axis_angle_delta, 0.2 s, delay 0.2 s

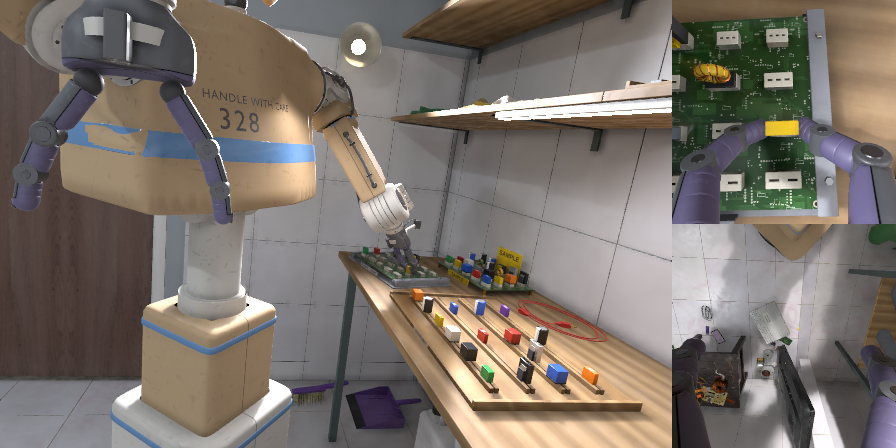R 241 -344 1139, 0 0 -100, 76 64 0, 126, tips 0 -74 146, 0 74 147. L 165 659 844, 31 42 -85, 80 -60 -1, 19, tips 0 17 145, 0 -19 145. Base. Camera 546 -554 1204, -47 86 -19, 86 49 11

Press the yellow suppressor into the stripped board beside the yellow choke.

right position: 0.0 0.4 0.1; rotation: -0.94 0.17 -0.28 0.2; thumb: 0.0 0.0 0.0; index: 0.0 0.0 0.0
left position: 0.0 0.1 0.6; rotation: -1.00 0.08 0.01 0.5; gripper: 0.4; thumb: 0.0 -2.9 -1.4; index: 0.0 4.2 -2.4
base: 0.0 0.0 0.0
